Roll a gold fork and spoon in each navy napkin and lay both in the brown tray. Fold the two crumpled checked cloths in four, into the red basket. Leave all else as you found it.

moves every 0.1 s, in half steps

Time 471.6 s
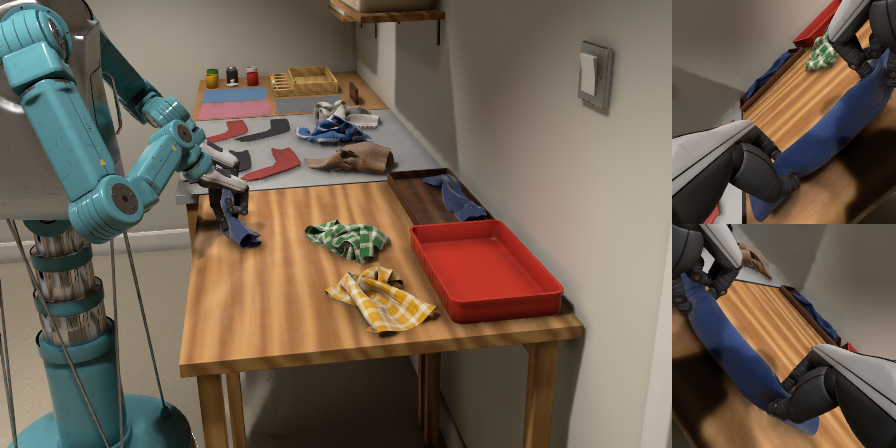C521 R438640622500600500594500533000t514533626i517551625m507544566e401602542 L428640666500600500401500486000t516465624i517447624m507455562e370596728

R500490500 L502488500e510494502
R500490500 L502490500e510494502
R502490500 L502490500e506496501
R502490500 L500490500e502498498
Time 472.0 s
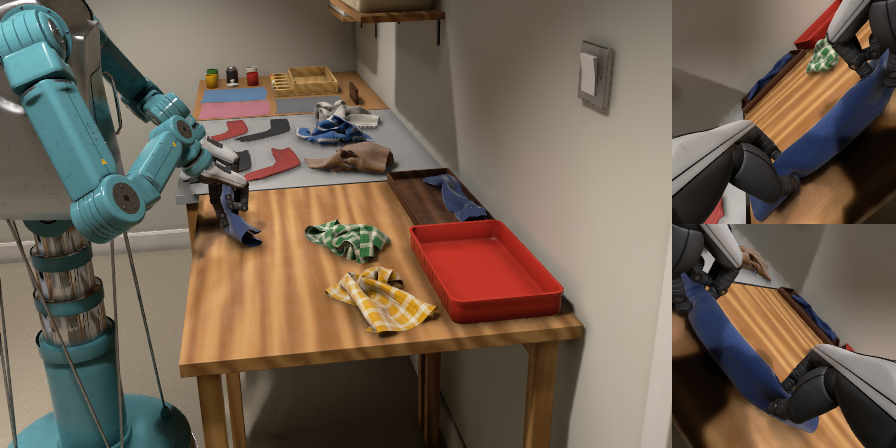C521 R439638622500600500594500533000t514533626i517551626m507544566e402601542 L429638666500600500401500486000t516465624i517447624m507455562e372595729

R500490500 L500490500e502498498
R500490500 L500492500e504498501
L500494500e504498501
hold
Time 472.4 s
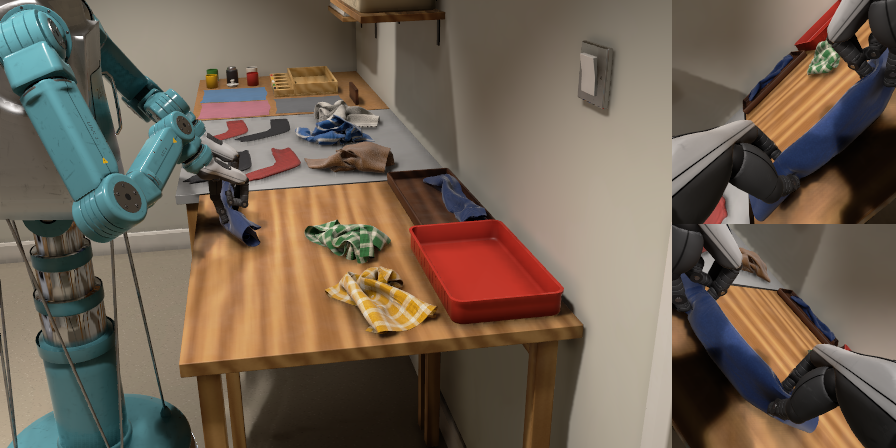C521 R439636622500600500594500533000t514533626i517551626m507544566e402601542 L429636666500600500401500486000t516465624i517447624m507455562e372595729

hold
hold
hold
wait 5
Rt502515496i502489496m500501499 Lt501485495i502514495
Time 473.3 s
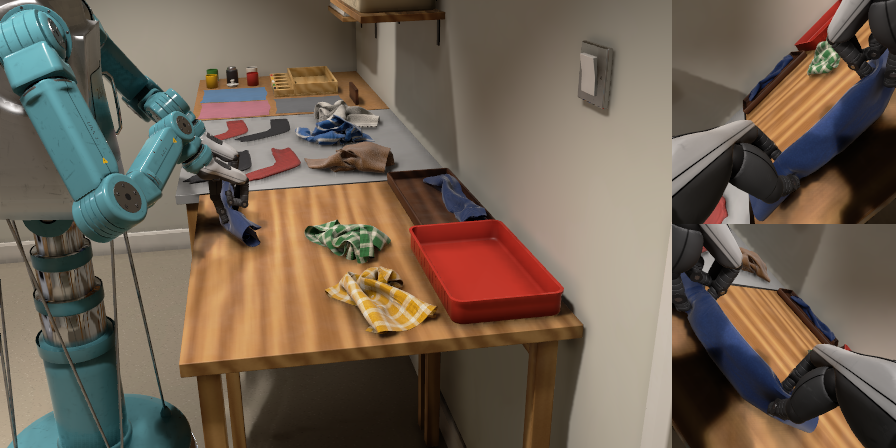C521 R439636622500600500594500533000t514533626i517551626m507544566e402601542 L429636666500600500401500486000t516465624i517447624m507455562e372595729

Rm500501498 Li502515494
Rt502516496 Lt501484495
Ri502489496m500500498 Lt501483494i503516493
hold
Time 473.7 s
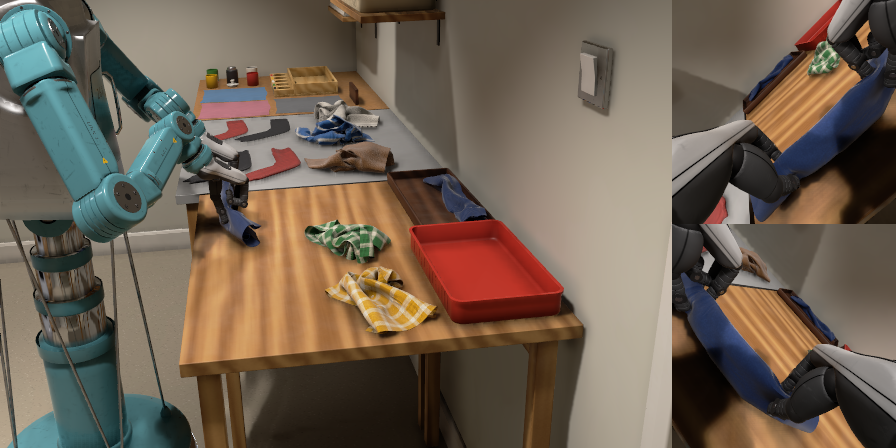C521 R439636622500600500594500533000t514532626i517551625m507545564e402601542 L429636666500600500401500486000t516465624i517447625m507455562e372595729

Ri502488496
hold
R500498500 L500498500
R502492500 L502492500
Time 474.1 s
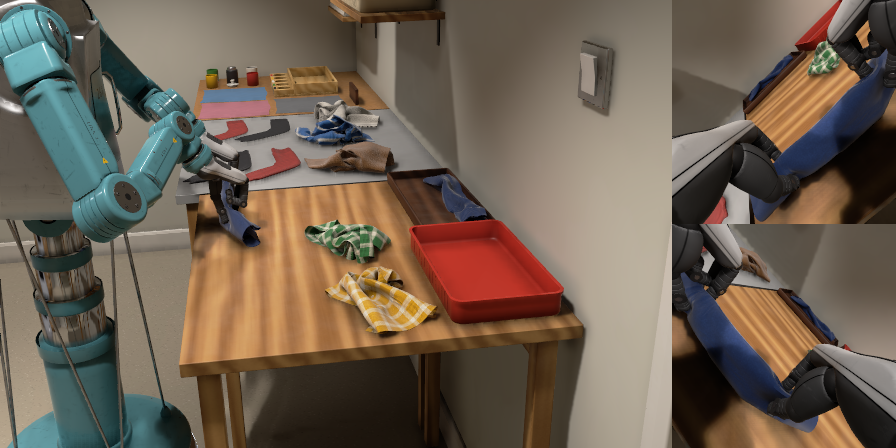C521 R439636622500600500594500533000t515533626i517551626m507545563e402601542 L429636666500600500401500486000t516465624i517447625m507455562e372595729

R504486499 L504488501
R504484499 L503486503
R504486499 L503484503
R504486501t501516495 L503484503
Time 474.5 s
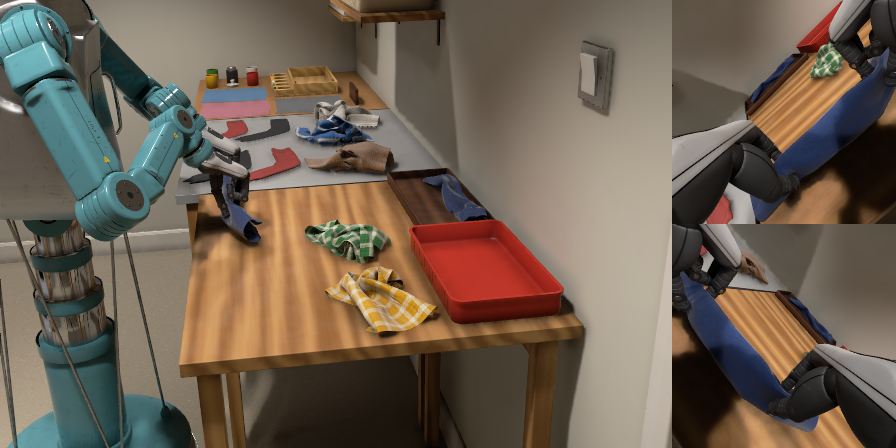C521 R439633622500600501594500533000t515533626i517551626m507545563e403601543 L429633667500600500401500486000t516465624i517447625m507455562e373594729

R504484501 L504484501
R504484499 L503484503
R504486499 L503486503
R504486499500502498500 L505486503500500498500
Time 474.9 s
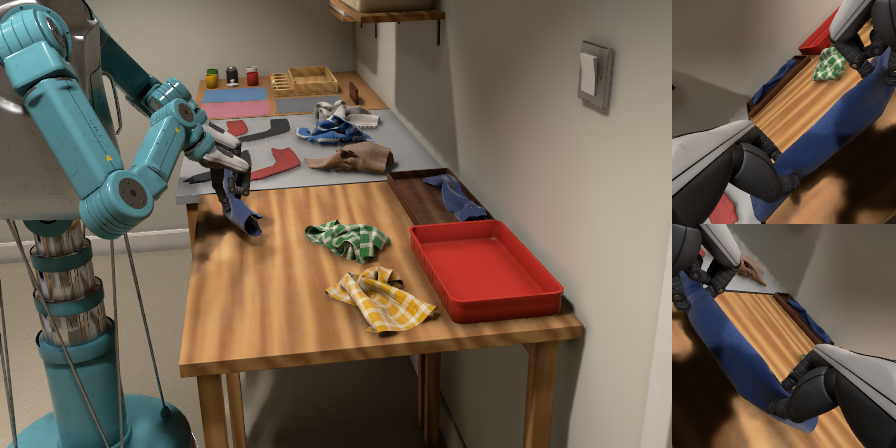C521 R440629622500600501594500533000t515533626i517552626m507545563e405600544 L430630667500600500401500486000t516465624i517447625m507455562e374593729

R506486501 L508486502501500496500
R508486502501502496500 L508486502501500496500
R508486500501502496500 L508486502501500496500
R506486499501502496500 L505486503
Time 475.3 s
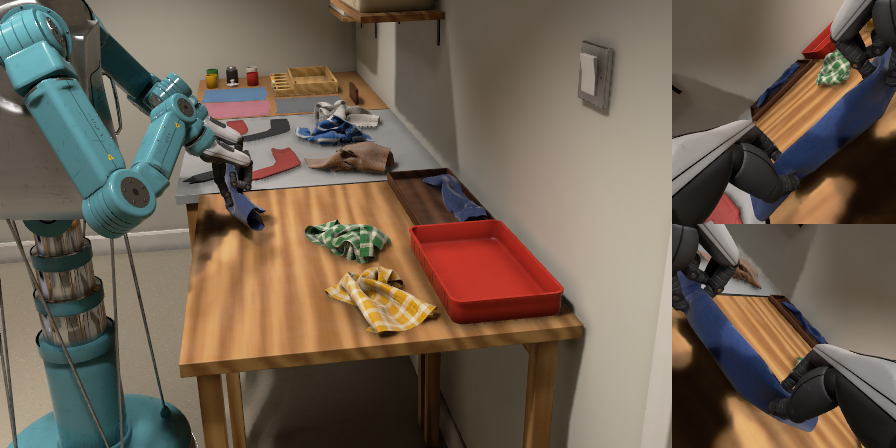C521 R442626622503600501595497531000t515533626i517552626m507545563e406600544 L432626667503600500401503486000t516465624i517447625m507455562e376593729

R506486501501502496500 L505486503501500496500
R506486501t502517495i502486495 L507486504
R506486501501502496500t502519495i503484494 L507488504501500496500
R506486499t502521494i503483493e508494500 L508488502501500496500
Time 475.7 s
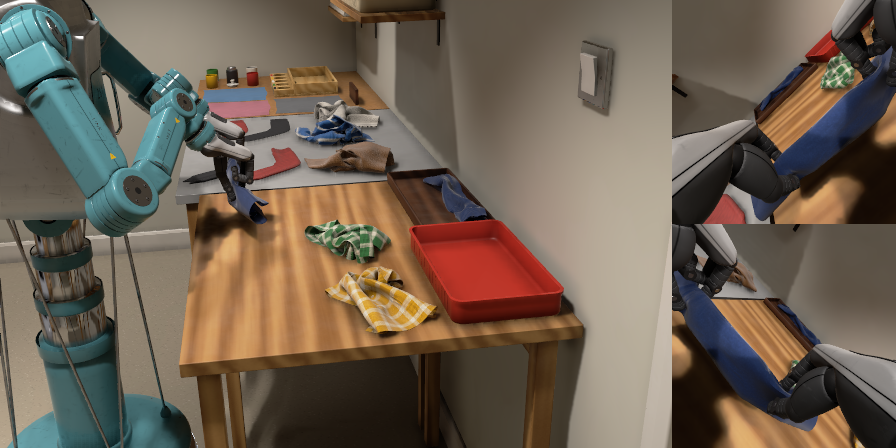C521 R443623623506600502595494529000t516533626i524551626m507545563e407600545 L434624668506600501401506486000t516465624i517447625m507455562e376592730

R506488501501502496500t501519495i500484494e510494500 L508488502
R504492501500500498500t500521493i495484493e506496501 L506490501500500498500
Rt503522493i502481492
Rt503525491i501479490
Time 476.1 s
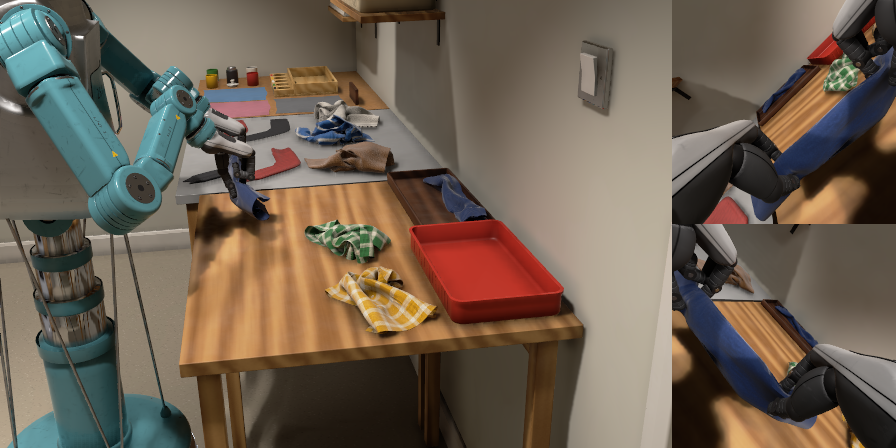C521 R444622623507600502595493529000t514533626i518550625m507545563e408599546 L435622668507600501401507486000t516465624i517448625m507455562e377591730

Rt503527490i502478489
Ri504478490
hold
hold
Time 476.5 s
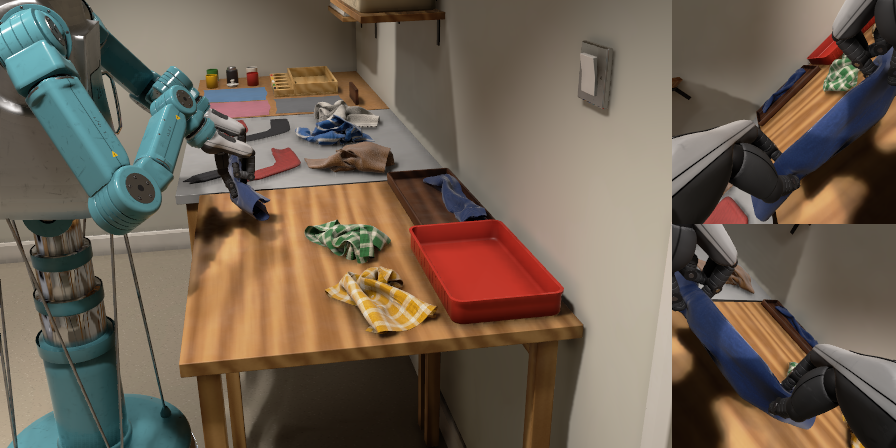C521 R444622623507600502595493529000t514534626i517552626m507545563e408599546 L435622668507600501401507486000t516465624i517448625m507455562e377591730

hold
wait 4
R516494503500500498500 L513494505
R531488509 L529488510500500498500
R537486510500500498500 L538486512499500496500
